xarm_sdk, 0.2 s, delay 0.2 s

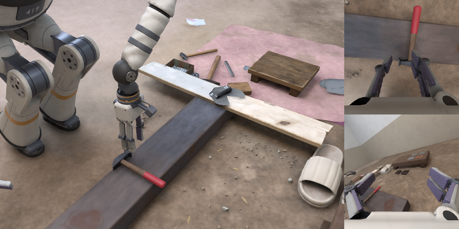R 457 -403 296, 84 54 -7, 48 -80 -35, 120. L 418 36 157, 8 -3 -100, 10 -99 4, 47. Camera 988 -573 908, -45 64 -62, 81 58 0
right.set_servo_cartesian([456.6, -403.4, 295.5, -101.4, -69.0, -46.8])
right.set_gripper_position(850)
left.set_servo_cartesian([417.7, 35.8, 157.5, 177.6, -4.6, 5.8])
left.set_gripper_position(336)

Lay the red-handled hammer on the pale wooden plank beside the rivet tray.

right.set_servo_cartesian([456.6, -403.3, 295.3, -101.3, -68.9, -46.8])
left.set_servo_cartesian([416.5, -2.0, 126.2, 176.8, -4.1, 0.8])
